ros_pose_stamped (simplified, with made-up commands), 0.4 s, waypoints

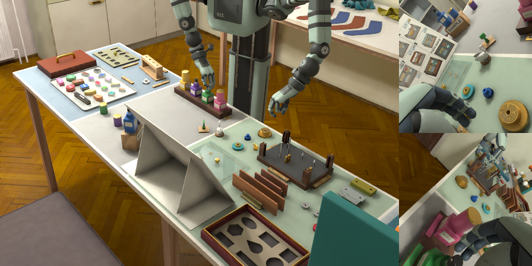R 372 62 102, -1 0 -100, 44 90 -1, 23, tips 13 21 104, 20 57 105, 5 57 105, -8 34 55. L 420 413 112, -1 0 -100, -81 59 1, 25, tips 13 -20 104, 20 -59 106, 5 -58 105, -8 -34 55. Base. Camera 1724 953 942, -68 -47 -56, -57 82 0
right_pose: {position: {x: 0.3722, y: 0.0624, z: 0.1023}, orientation: {x: -0.225, y: -0.974, z: 0.002, w: 0.005}}
right_gripper: {position: 0.0233}
right_thumb: {thumb_x: 0.0126, thumb_y: 0.0212, thumb_z: 0.1044}
right_index: {index_x: 0.0198, index_y: 0.0572, index_z: 0.1052}
right_middle: {middle_x: 0.0050, middle_y: 0.0572, middle_z: 0.1054}
right_ring: {ring_x: -0.0082, ring_y: 0.0342, ring_z: 0.0554}
left_pose: {position: {x: 0.4199, y: 0.4129, z: 0.1119}, orientation: {x: 0.455, y: -0.891, z: -0.002, w: 0.005}}
left_gripper: {position: 0.0252}
left_thumb: {thumb_x: 0.0126, thumb_y: -0.0205, thumb_z: 0.1045}
left_index: {index_x: 0.0197, index_y: -0.0586, index_z: 0.1055}
left_middle: {middle_x: 0.0050, middle_y: -0.0580, middle_z: 0.1054}
left_ring: {ring_x: -0.0084, ring_y: -0.0340, ring_z: 0.0552}
base: {forward: 0.0000, left: 0.0000, turn_left: 0.000}

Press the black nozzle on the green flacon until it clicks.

right_pose: {position: {x: 0.3726, y: 0.0622, z: 0.1022}, orientation: {x: -0.225, y: -0.974, z: 0.002, w: 0.004}}
right_gripper: {position: 0.0095}
right_thumb: {thumb_x: 0.0127, thumb_y: 0.0287, thumb_z: 0.1045}
right_index: {index_x: 0.0198, index_y: 0.0497, index_z: 0.1053}
right_middle: {middle_x: 0.0050, middle_y: 0.0493, middle_z: 0.1055}
right_ring: {ring_x: -0.0082, ring_y: 0.0342, ring_z: 0.0555}
left_pose: {position: {x: 0.4201, y: 0.4128, z: 0.1118}, orientation: {x: 0.455, y: -0.891, z: -0.002, w: 0.005}}
left_gripper: {position: 0.0250}
left_thumb: {thumb_x: 0.0130, thumb_y: -0.0203, thumb_z: 0.1045}
left_index: {index_x: 0.0204, index_y: -0.0587, index_z: 0.1053}
left_ring: {ring_x: -0.0084, ring_y: -0.0341, ring_z: 0.0552}
base: {forward: -0.0001, left: 0.0001, turn_left: 0.000}
